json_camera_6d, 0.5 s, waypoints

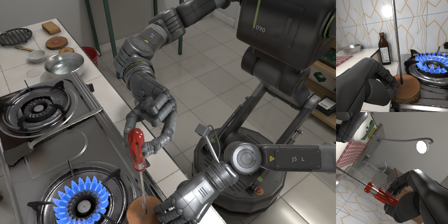R -49 53 421, -36 69 -63, 93 26 -26, 17, tips 15 31 124, 23 63 125, 6 63 125, -10 43 56, -22 41 51. L -17 225 595, -64 53 56, 46 -32 83, 0, tips 14 -42 123, 22 -51 125, 4 -50 125, -13 -51 122, -28 -53 109. Base. Camera 683, -1 -70 -72
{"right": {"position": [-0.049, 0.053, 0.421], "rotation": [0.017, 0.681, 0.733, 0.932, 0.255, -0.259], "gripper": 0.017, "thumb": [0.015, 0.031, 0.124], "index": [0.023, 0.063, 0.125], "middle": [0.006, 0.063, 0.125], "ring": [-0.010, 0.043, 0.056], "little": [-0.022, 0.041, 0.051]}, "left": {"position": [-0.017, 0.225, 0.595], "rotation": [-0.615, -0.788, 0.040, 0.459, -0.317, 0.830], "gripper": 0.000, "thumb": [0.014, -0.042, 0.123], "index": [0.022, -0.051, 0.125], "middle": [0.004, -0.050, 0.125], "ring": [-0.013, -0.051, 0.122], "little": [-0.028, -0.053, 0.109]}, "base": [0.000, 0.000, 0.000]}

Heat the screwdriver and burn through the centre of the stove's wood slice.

{"right": {"position": [-0.050, 0.058, 0.425], "rotation": [0.019, 0.674, 0.739, 0.931, 0.256, -0.258], "gripper": 0.003, "thumb": [0.020, 0.056, 0.114], "index": [0.022, 0.051, 0.122], "middle": [0.005, 0.051, 0.120], "ring": [-0.010, 0.044, 0.056], "little": [-0.021, 0.041, 0.052]}, "left": {"position": [-0.017, 0.228, 0.598], "rotation": [-0.618, -0.786, 0.038, 0.461, -0.323, 0.827], "gripper": 0.000, "thumb": [0.014, -0.043, 0.123], "index": [0.021, -0.049, 0.125], "middle": [0.004, -0.049, 0.125], "ring": [-0.013, -0.052, 0.122], "little": [-0.028, -0.053, 0.109]}, "base": [0.000, 0.000, 0.000]}
